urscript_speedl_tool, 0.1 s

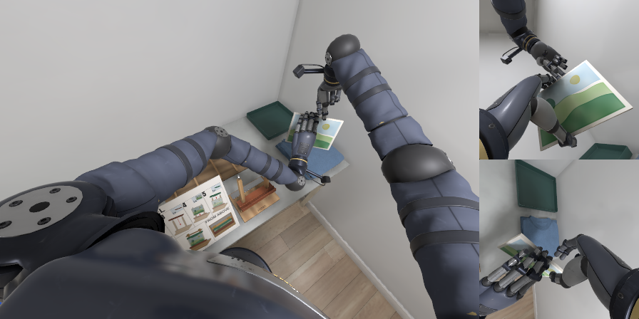R 309 387 477, 21 91 -36, 25 31 92, 34, tips 15 22 124, 24 71 125, 6 72 125, -10 40 66, -22 39 60. L 273 461 463, 28 30 91, -10 96 -28, 96, tips 15 23 117, 21 -118 118, 4 -117 119, -12 -117 116, -28 -107 100. Base. Head 22 55. Camera 1587, 0 82 57, 100 0 0

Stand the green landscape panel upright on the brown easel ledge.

speedl(in_tool([0.001, -0.001, 0.061, -0.04, 0.03, -0.02]), a=5) # right
rq_move(169) # right
set_thumb([-0.002, 0.020, -0.001]) # right
set_index([0.000, -0.021, 0.000]) # right
set_middle([0.000, -0.020, 0.000]) # right
set_ring([0.000, 0.000, 0.000]) # right
set_little([0.000, 0.000, 0.000]) # right
speedl(in_tool([0.000, 0.000, 0.000, 0.00, 0.00, 0.00]), a=5) # left
rq_move(0) # left
set_thumb([0.000, 0.000, 0.000]) # left
set_index([0.000, 0.000, 0.000]) # left
set_middle([0.000, 0.000, 0.000]) # left
set_ring([0.000, 0.000, 0.000]) # left
set_little([0.000, 0.000, 0.000]) # left
set_base([0.000, 0.000, 0.00])
set_head([0.00, 0.00])
